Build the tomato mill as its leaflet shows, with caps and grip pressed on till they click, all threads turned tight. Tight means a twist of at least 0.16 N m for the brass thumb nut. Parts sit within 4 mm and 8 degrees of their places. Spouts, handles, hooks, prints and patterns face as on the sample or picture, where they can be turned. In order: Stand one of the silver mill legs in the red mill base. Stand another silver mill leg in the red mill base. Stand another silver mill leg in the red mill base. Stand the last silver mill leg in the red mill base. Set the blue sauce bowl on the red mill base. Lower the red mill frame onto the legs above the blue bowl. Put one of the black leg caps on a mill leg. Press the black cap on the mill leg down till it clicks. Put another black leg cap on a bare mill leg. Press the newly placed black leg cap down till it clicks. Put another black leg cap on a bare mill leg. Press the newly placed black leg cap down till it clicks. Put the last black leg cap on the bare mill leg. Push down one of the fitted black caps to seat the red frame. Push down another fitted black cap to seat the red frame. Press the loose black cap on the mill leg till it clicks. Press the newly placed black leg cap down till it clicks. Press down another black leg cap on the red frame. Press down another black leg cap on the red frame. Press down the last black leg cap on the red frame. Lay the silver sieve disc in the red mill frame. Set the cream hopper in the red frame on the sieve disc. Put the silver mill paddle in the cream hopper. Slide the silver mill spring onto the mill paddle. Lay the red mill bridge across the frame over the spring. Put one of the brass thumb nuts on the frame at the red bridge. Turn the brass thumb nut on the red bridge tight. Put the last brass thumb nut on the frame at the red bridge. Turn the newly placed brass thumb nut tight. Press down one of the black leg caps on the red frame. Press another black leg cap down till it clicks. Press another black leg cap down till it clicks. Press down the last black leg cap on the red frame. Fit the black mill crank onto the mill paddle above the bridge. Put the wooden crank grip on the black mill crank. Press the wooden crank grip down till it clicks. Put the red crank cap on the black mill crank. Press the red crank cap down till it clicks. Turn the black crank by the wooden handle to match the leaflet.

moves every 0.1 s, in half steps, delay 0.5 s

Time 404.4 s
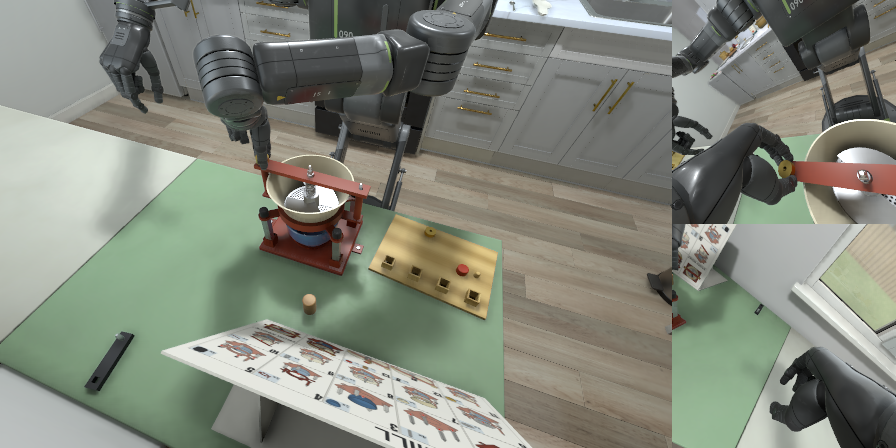C550 R402583402500600500467500406016t515525624i515569625m507544574r490540566l479539560e388543501 L466591367500600500522500402019t516472624i524439626m506437625r490458556l478458551e537544372

L502496504501392503500t501504500i499492499r500501505l500502504
L501496505501400503500i499498500m501498500l501502504e560424497
L502496504499408502500t501499500i500502500r500500502l500501504
L503498502500418500500t501498500r500500502l501501504
L502498501502424501500t500498500r500500502l500500503
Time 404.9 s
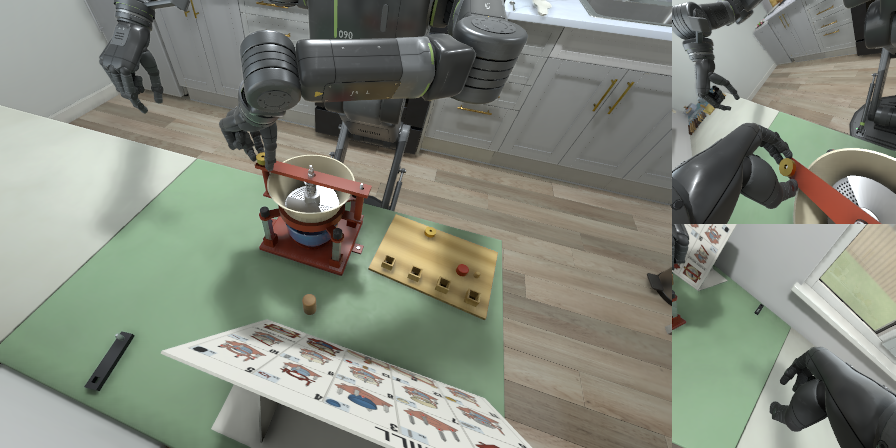C550 R402583402500600500467500406016t515525624i515569625m507544574r490540566l479539560e388543501 L466591366501600500573499432031t514477624i524431625m506432625r490459557l478459551e553544366

L502498501502424501500r500500502
L502498501501424503500r500500502e480460514
L502498501499424502500r500500502e478506501
L502498501500416500500r500500502e469522498
L501496498500402500500
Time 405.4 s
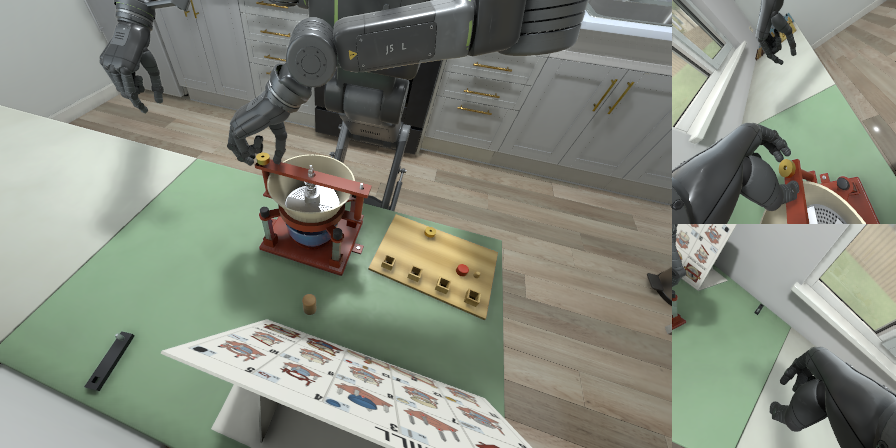C550 R402583402500600500467500406016t515525624i515569625m507544574r490540566l479539560e388543501 L466591367501600500600499502035t515479624i524428625m507429625r490460563l479461558e567527366

L500496500500390500500
L500496500499384502500e406488528
L500496500500384500500
L502496501498384499500e404534524
L502498501500384500500e413582517
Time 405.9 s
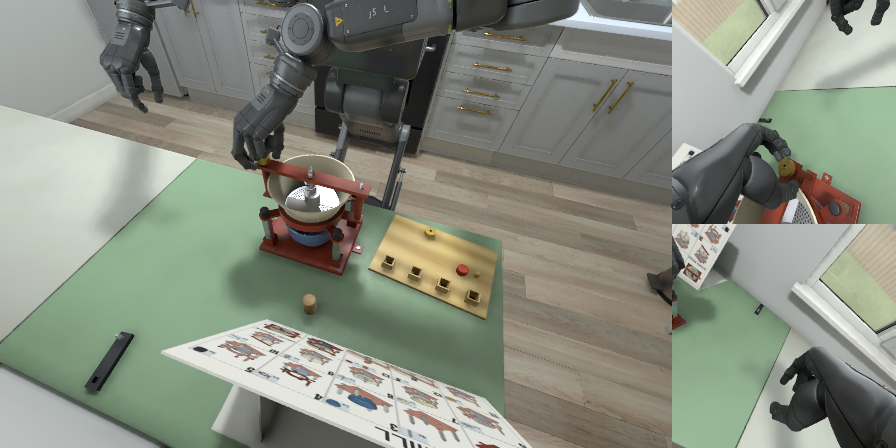C550 R402583402500600500467500406016t515525624i515569625m507544574r490540566l479539560e388543501 L467591367500600500579499562034t515478624i524429625m507429625r490460566l478461559e563521368

L503502502501386498500e417590522
L506502501501408498500
L505500503501448498500
hold
hold
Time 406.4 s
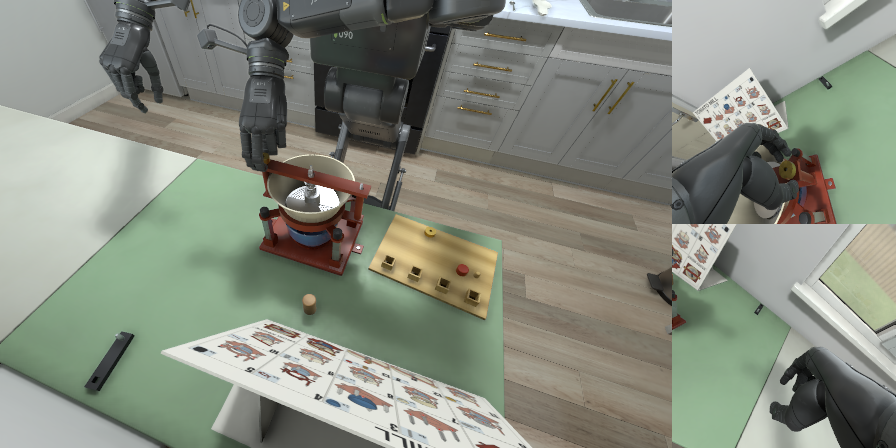C550 R402583402500600500467500406016t515525624i515569625m507544574r490540566l479539560e388543501 L466590367499600499496501600034t515478624i524429625m507429625r490460566l478461559e543521373

hold
L502498501500504500500t500498500i500501500m500502500
L502498501500506500500t500492500i500507500m500508500
L502498501500508500500t500497500i500503501m500502500
L503498499500508500500t501495499i499502500m500502499r500500499l501500499
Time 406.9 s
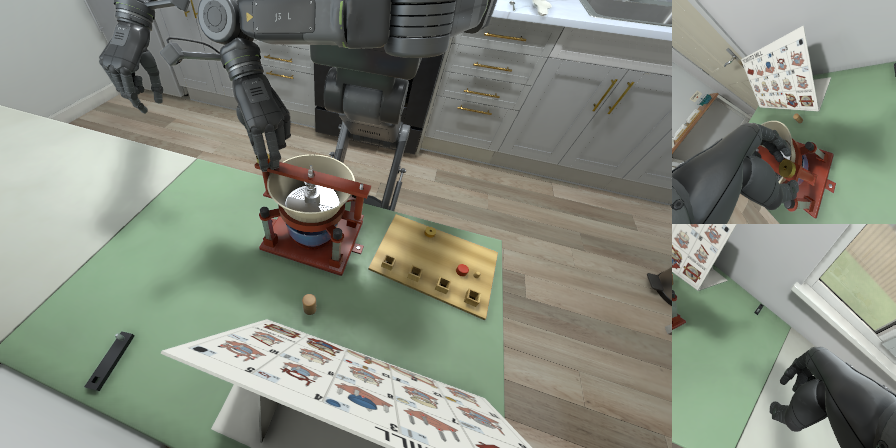C550 R402583402500600500467500406016t515525624i515569625m507544574r490540566l479539560e388543501 L466590367500600500447500585034t515478624i524429625m507429625r490460566l478461559e531534377

L502498501500514500500t500499500i500501500m500502500r500501500l501500500
L502498501500526500500t500497500i500505500m500504500r500500501
L502498501500558500500i500504501r500500501
L504498500500588500500t500496500i500504500m499500500e567502466
L504498500500606500500t500498500i500501500m500501500
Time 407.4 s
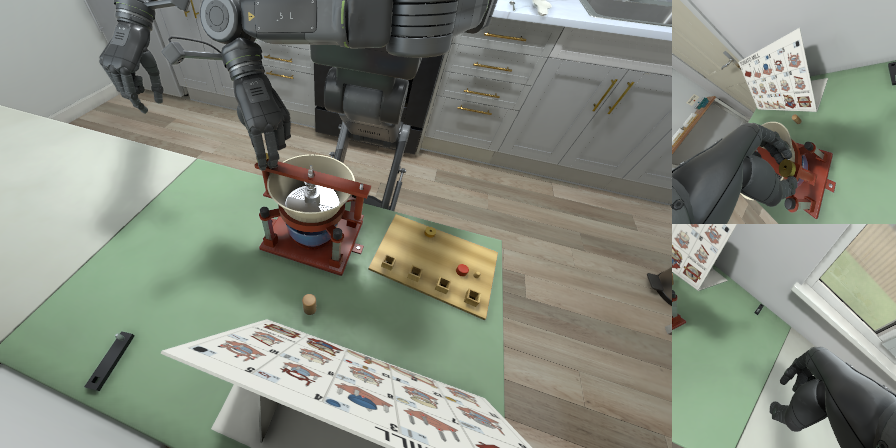C550 R402583402500600500467500406016t515525624i515569625m507544574r490540566l479539560e388543501 L466591367500600500451500587025t515473624i524433625m507433625r490460566l478461559e531534376

L504498500500610500500t500492498i499503499m500504499r500500498l500500499
L503498499502612501500t500486496i499506498m500507498r500500497l500500497
L503498499502614501500t500484495i499507497m499508497e595510473
L503498499501612503500t500483495i499509497m499509497r500500497
L503498499499610502500m500508497r500500497l501499497
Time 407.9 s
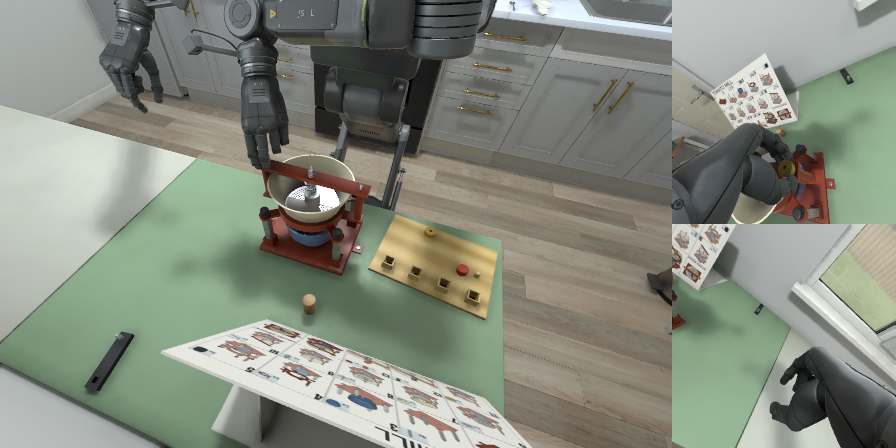C550 R402583402500600500467500406016t515525624i515569625m507544574r490540566l479539560e388543501 L466591367500600500493500600020t515471624i524437626m506435625r490460567l479461559e539532373

L503496499501602503500e554516493
L503496499502594501500r500500497
L501496498502590501500t498484495i499507498r500500497l500500498
L501498498502590501500
L501498498501590503500r500499497l500500498
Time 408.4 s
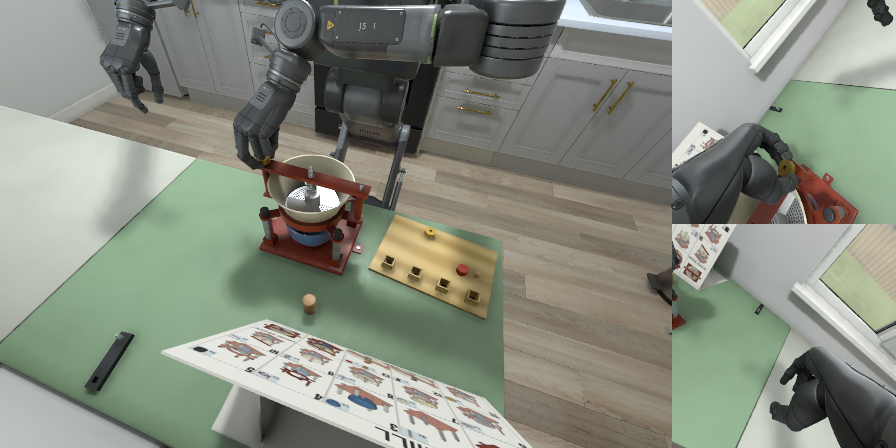C550 R402583402500600500467500406016t515525624i515569625m507544574r490540566l479539560e388543501 L466591367501600500576500565018t517470624i524436625m506438625r490460563l479461557e561535365

L502498501502594501500
L502498501502600501500
L500498500502606501500r500499499l500499499
L500498500502610501500
L501498503500612500500
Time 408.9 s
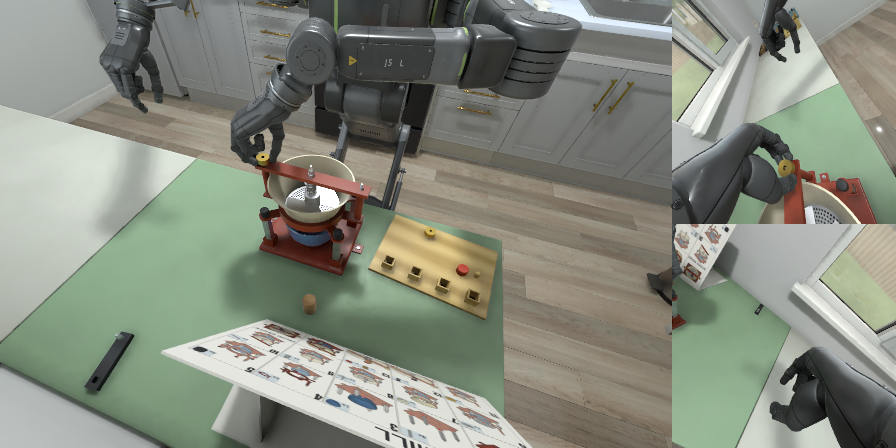C550 R402583402500600500467500406016t515525624i515569625m507544574r490540566l479539560e388543501 L466591367501600500600499493017t516469624i524438625m506437625r490460559l479460553e568541364

L502498504500610500500r499499499l500499499e379470542
L502498504500580500500
L502496501500540500500
hold
L503496502
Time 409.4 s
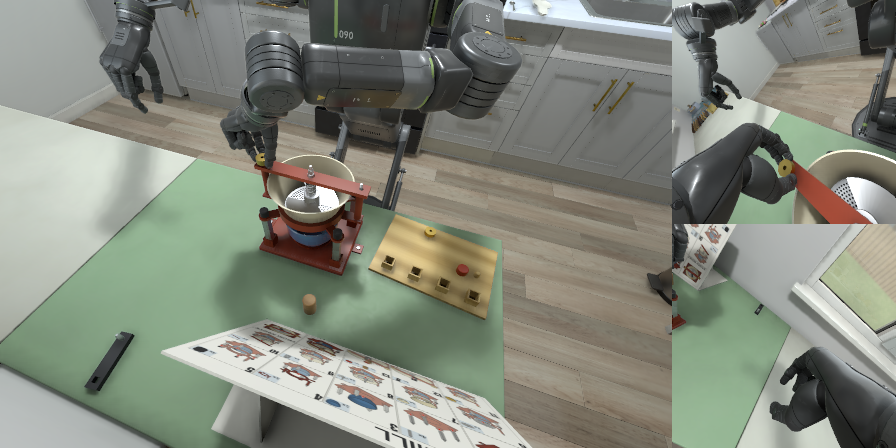C550 R402583402500600500467500406016t515525624i515569625m507544574r490540566l479539560e388543501 L466591366500600500560500420017t516469624i524438625m507437625r490459557l478459551e554550367

Lt498488497i499504499m500506498r500499500e499490502
Lt498489497
hold
hold
hold
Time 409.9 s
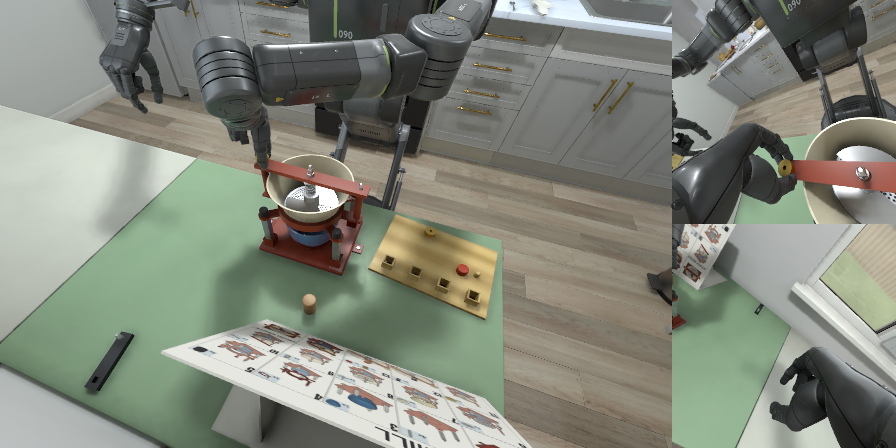C550 R402584402500600500467500406016t515525624i515569625m507544574r490540566l479539560e388543501 L466591367500600500520500402017t516469624i524438625m507437625r490458556l478458551e537546373

L502498501500498500500t499490497i499503499m499505498
L502498501500496500500t500496499i500501500m500502499
L502498501500488500500t500501500i500499500m500499500
L503498502500478500500t500501500
L504498500500446500500t500502500i500498500m500498500
L503498499500412500500t500502500i500497500m500498500e596502464
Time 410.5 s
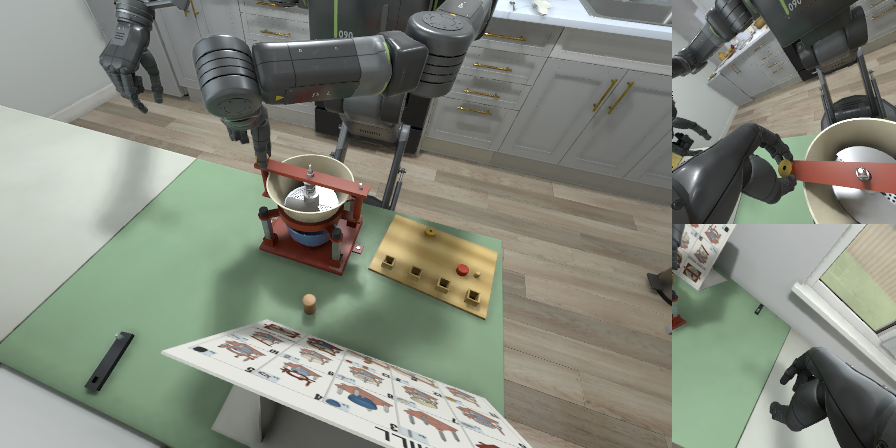C550 R402583402500600500467500406016t515525624i515569625m507544574r490540566l479539560e388543501 L466591367500600500520500402017t515470624i524438625m507437625r490457556l478458550e537545372

L504498500499392502500t500504500i500495500m500495500
L503498502499388502500t501506500i500493500m500493500r500502504l500501501
L502496504501394503500i499494500m500495500r500501504l501502505e584458485
L501496505502400501500t504503500i500496500r500502507l500502504e561432495
L503496507502408501500t507502500i500499500l501501506
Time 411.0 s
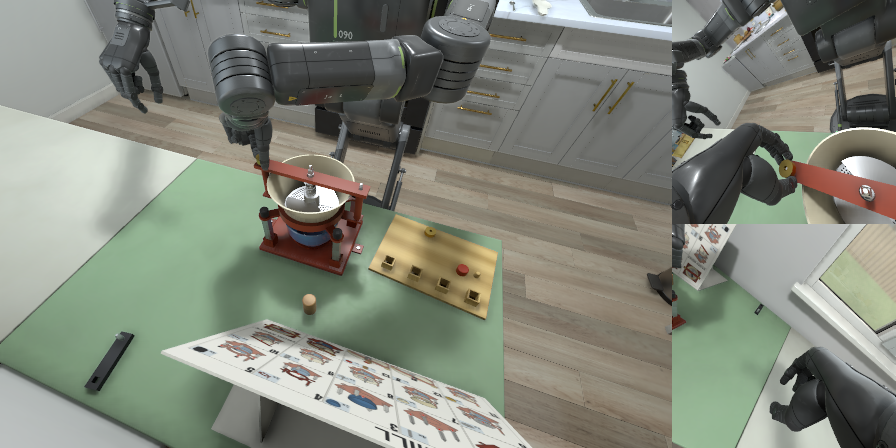C550 R402584402500600500467500406016t515525624i515569625m507544574r490540566l479539560e388543501 L466591367501600500544500410022t515473625i524436625m507435625r490457556l478458550e543545370

L505500508500414500500t509502500r500501505
L506502506500420500500t511502500r500500502l501500504e497422512
L505502508500420500500t513503501r500500502l500500502e488448509
L504504512502416501500t516504502e484494504
L503504514502412501500t519505502r500500501l500500501e471522499
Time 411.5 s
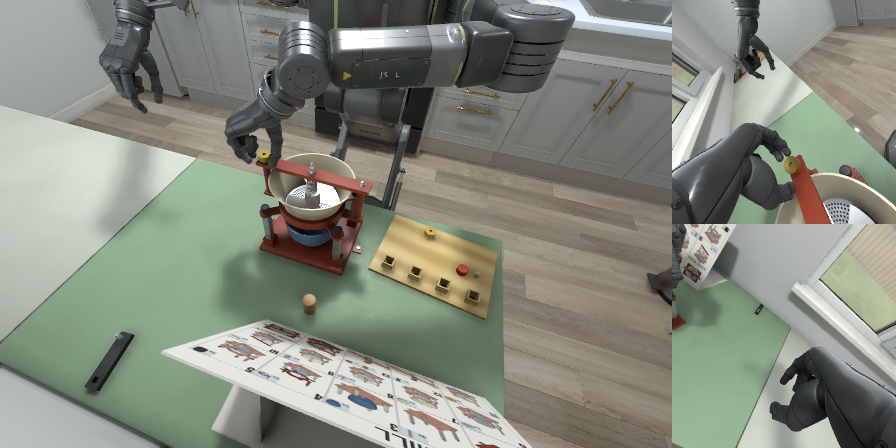C550 R402583401500600500467500406016t515525624i515569625m507544574r490540566l479539560e388543501 L466590366500600500597500476035t509478624i524428626m507428625r490459562l478460555e565538364

L500504516502402501500t522508503
L499504513500394500500t518509502
L500496500498384499500t497501501
L500498496498384499500t491498500e401488529
L502498497498382499500t490497500
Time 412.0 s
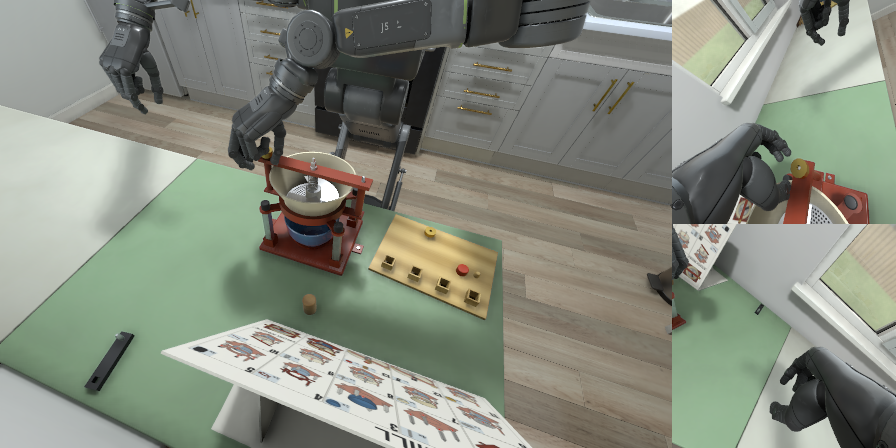C550 R402584401500600500467500405016t515525624i515569625m507544574r490540566l479539560e388543501 L467590365500600499591500542028t504472622i524428625m507428625r490460566l478461559e567525366

L502496497498386499500e403540530
L504498500499384497500
L504500500501390498500
L503498502499428497500
Lm499502500
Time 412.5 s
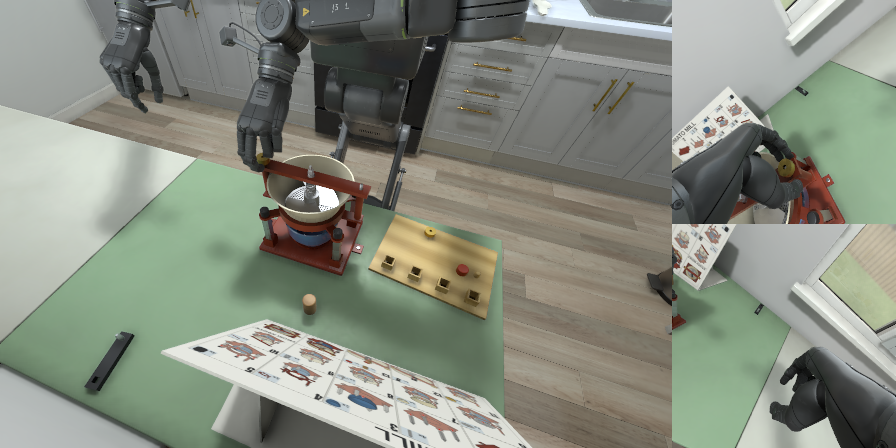C550 R402584402500600500467500406016t515525624i515569625m507544574r490540566l479539560e388543501 L466591367499600501525500597036t518479625i524428625m507428625r490460566l479461560e550526369

hold
L507498504500500500500m498505499
Lm498506498
hold
Lt500495500i500505500m499503499
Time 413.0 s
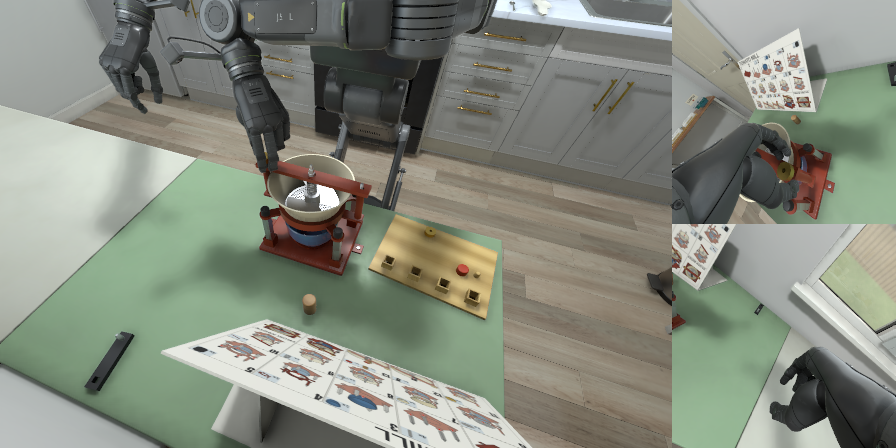C550 R401584402500600500467500406016t515525624i515569625m507544574r490540566l479539560e388543501 L466591366500600500449500586036t515478625i524428625m508425626r490460566l479461560e531534376

L504498505501502498500m499502499
L504498505501506498500t500495500i500506500
L505498503500508500500t500500499i500506500m499502500
L503498502500512500500t500501500i500506500m499502500
L503498502500520500500t500495499i499501499m499504499
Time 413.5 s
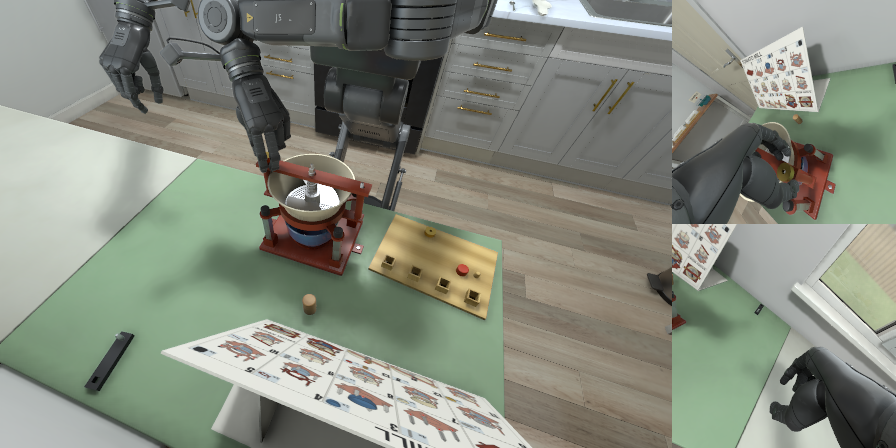C550 R402583402500600500467500406016t515525624i515569625m507544574r490540566l479539560e388543501 L466591366500600499448500585036t515478625i524428625m507426626r490460566l479461560e531534377

L503498502501542498500t500489498i499502499m499507498r500500497l500500498
L503498502501574498500t501483496i499504498m499510497l501500497
L504496500500600500500t501484495r500500497
L505496499500612500500t500486496i499507498m500508498r500500497l501499497e592510460
L507496497500614500500i499508498m500504499r500500497
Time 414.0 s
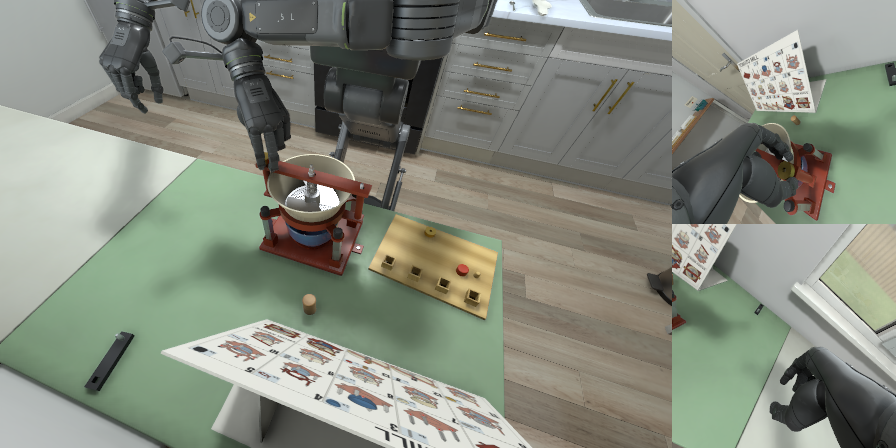C550 R402583402500600500467500406016t515525624i515569625m507544574r490540566l479539560e388543501 L466591367500600499453500588029t515475624i524438626m507424626r490460566l479461560e532534376

L507498497500614500500i499509497l500500498
L505496499500612500500t499487496m500503499r500500497l500500498e591512477
L504498498500612500500i499509497m500503499l500500498
L504496498501608503500t499486496r500499497l500499498e564514490
L502496497501602503500l500499498
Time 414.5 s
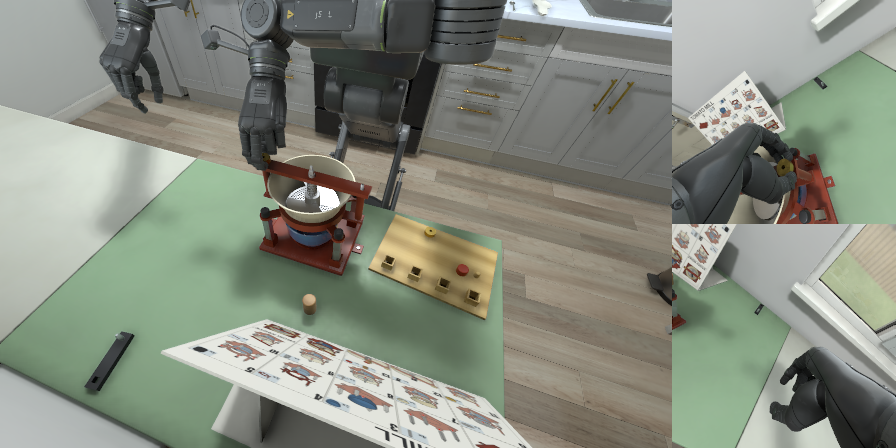C550 R402583402500600500467500406016t515525624i515569625m507544574r490540566l479539560e388543501 L466591367500600500520500598017t517467623i523437625m506433624r490460562l479460556e545533370

L502496497501594503500
L502496497499592502500
L501496498501590503500m500504499r500499499l500499499
L501496498501596503500
L499498497501602503500
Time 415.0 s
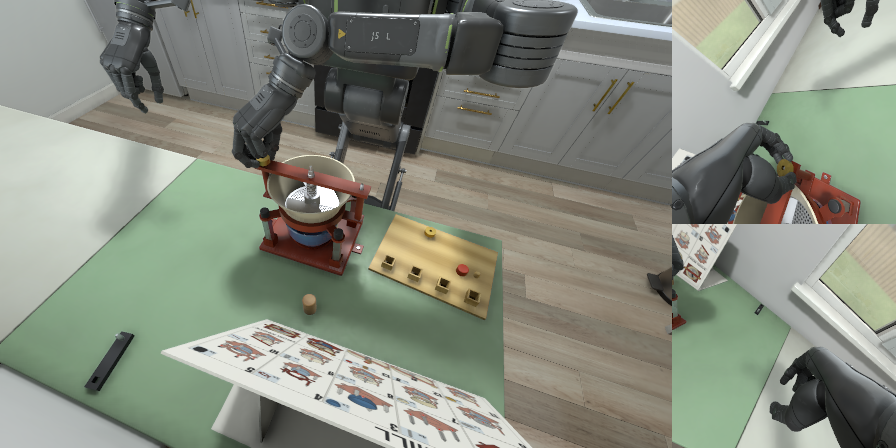C550 R402583402500600500467500405016t515525624i515569625m507544574r490540566l479539560e388543501 L466591367501600500590499544016t516467624i524438625m506434624r490459558l479459553e565537364

L499498497499608502500t501486495r499499499
L500498500499612502500
L499498502502614501500
L498498503502614501500e378478541
L500496504502596501500e391460542
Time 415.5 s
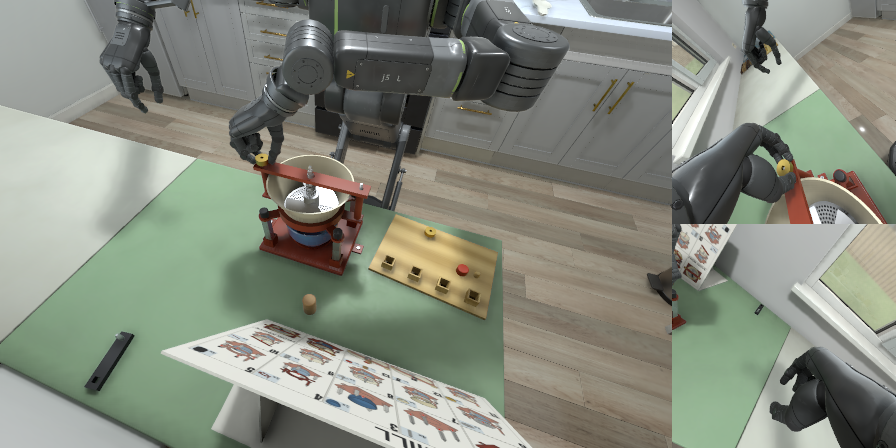C550 R402583402500600500467500406016t515525624i515569625m507544574r490540566l479539560e388543501 L467591367501600500595499470016t516467624i524439624m506434624r490458556l478458551e567545364

L501496503501556503500
hold
hold
hold
Lt498489497i498507498
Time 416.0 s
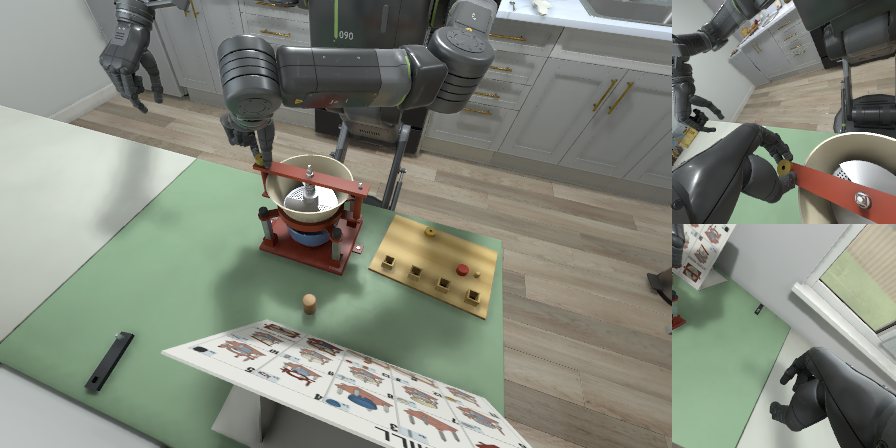C550 R402583402500600500467500406016t515525624i515569625m507544574r490540566l479539560e388543501 L467591367501600500535500406016t518467624i524438625m506434624r489458556l478458551e545549369

Lt499496499i499503500m500501500
Lt500501500i500499500m500499500
Lt500501500
Lt500501500i500498500m500498500
Lt500501500i500497500m500497500
Lt499505500i500494500m500494500r500500501l500500501
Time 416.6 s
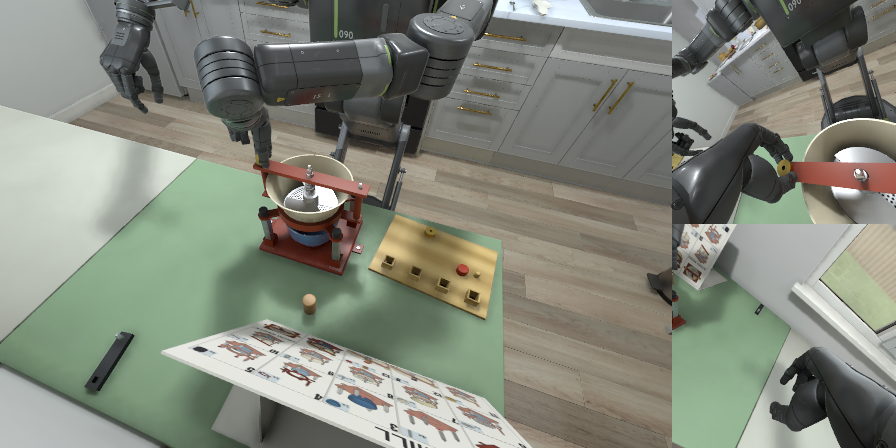C550 R402583402500600500467500405016t515525624i515569625m507544574r490540566l479539560e388542501 L467591367500600500520500402016t518467624i524438625m506434624r489458556l478458551e537545372

Lt498507500i500494500m500496501r500500503l501502503
Lt497508500i500495500m500498501r500501504l501503504
Lt497505500r500502507l500501503
L502498501498496499500t498501500i500498500r500500504l500501502
L503498499498462499500r500500504l500500502
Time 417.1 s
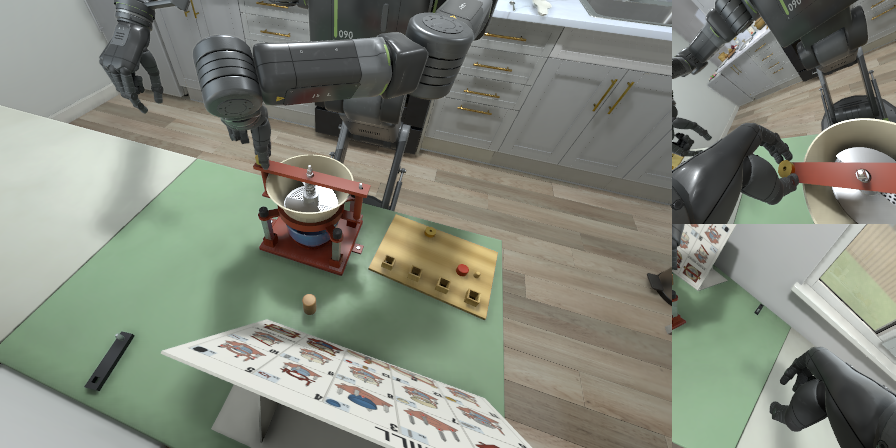C550 R402583402500600500467500406016t515525624i515569625m507544574r490540566l479539560e388542501 L466591367500600500520501402022t518471624i524436625m506432624r489458556l478458551e537545373

L503498499498420499500t500499500r500500502e590504463
L505498499500392500500r500500502l501500502
L506496501501382503500r500500502e618486466
L502496504501386503500l501500502
L501496505501394503500r500501501e574444489
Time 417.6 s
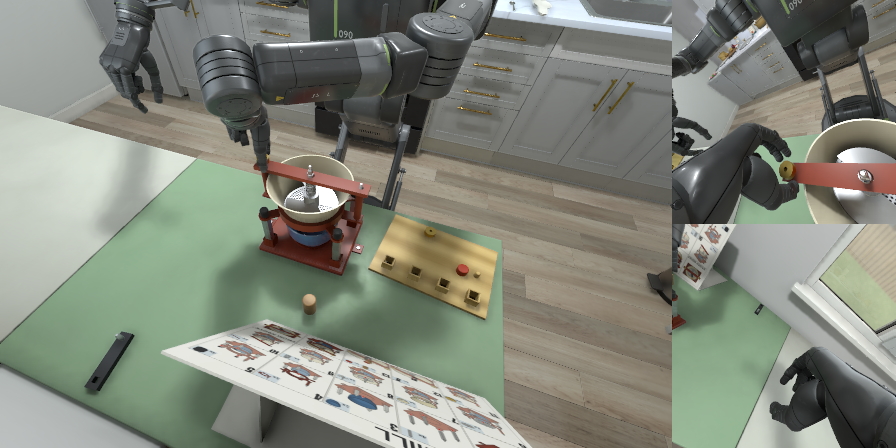C550 R402583402500600500467500406016t515525624i515569625m507544574r490540566l479539560e388542501 L466591367500600500522500402034t515478624i524429625m506429625r490459563l478460555e537545372

L501498505501404503500
L502498504501414503500l500500501e530422504
L502498501501420503500
L502498501502422501500
Re498500499 L503498502502422501500e486466508
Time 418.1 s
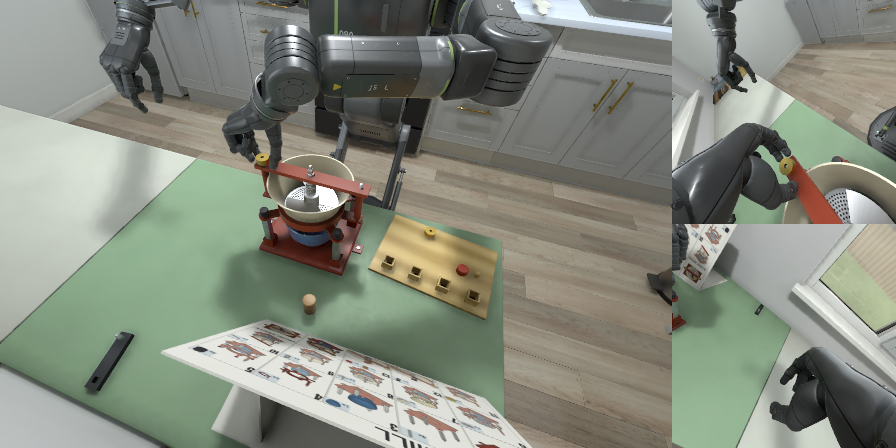C550 R402583401500600500467500405016t515525624i515569625m507544574r490540566l479539560e388542501 L466591366501600500589499454034t514478624i524429625m506429625r490459566l479460558e561543365

L503498502500422500500e478508501
L502498501500414500500e469528498
L500496500500398500500
L500496500499386502500
L500494500497382501500e406484525
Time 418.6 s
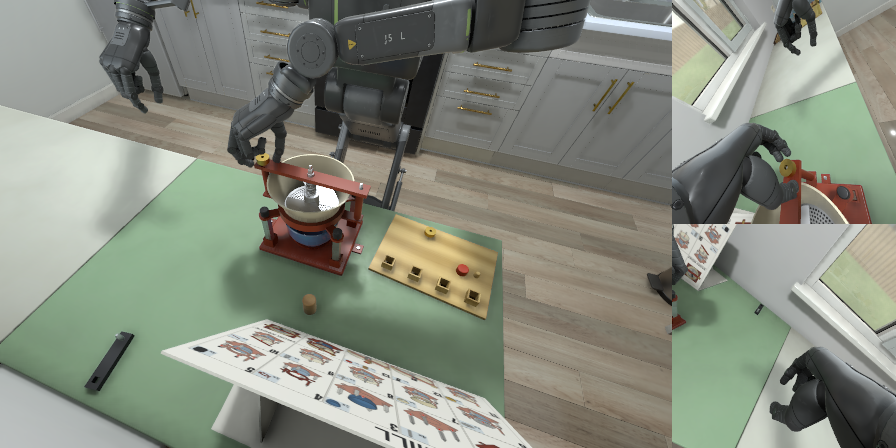C550 R402583402500600500467500406016t515525624i515569625m507544574r490540566l479539560e388543501 L466591367500600500598500521034t515478624i524429625m506429625r490460566l478460559e567527366

L500498500500382500500
L502498501500382500500e397524531
L502498501500382500500e402550532
L504500500501382498500
L503500502501406498500
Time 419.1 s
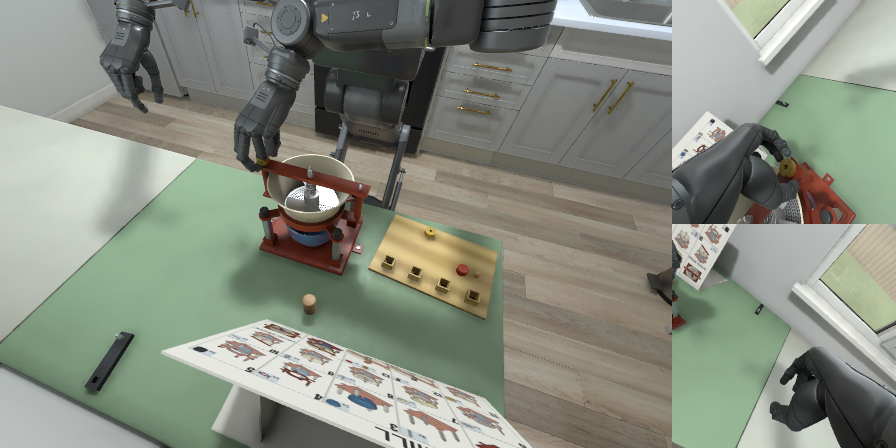C550 R402583402500600500467500405016t515525624i515569625m507544574r490540566l479539560e388543501 L466591367500600500553500585034t515478624i524429625m506429625r490460566l478460559e558528367

L505500503501446498500
hold
hold
hold
L502498501t500497500i500502500m500502500
